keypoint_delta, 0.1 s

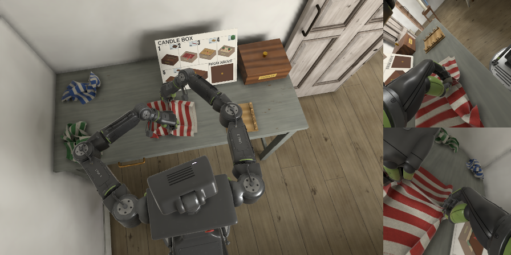R -140 1184 626, 1 100 0, -99 1 -10, 0, tips 17 45 122, 24 58 125, 5 54 124, -10 43 56, -22 42 51. L -128 1183 463, 1 100 -1, -99 1 -12, 0, tips 15 -43 122, 23 -57 124, 6 -56 124, -10 -43 56, -21 -41 51. Base. Camera 2052, -2 93 36, 100 2 0

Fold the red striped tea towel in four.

R502484500500499501500499501t501519491i498487495m500491496r499500500l500500500 L503483500500500501500500501t504479491i498512495m499511495r500500500l500500500 B500500500
